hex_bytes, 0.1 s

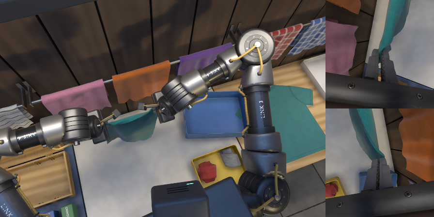R -23 874 395, -28 91 29, -30 -37 88, 2. L -217 874 329, 5 91 40, 31 37 -88, 6. Camera 1284, 0 91 42, 100 0 0

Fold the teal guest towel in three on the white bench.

800800800800800800FEE800800800800800800F3D
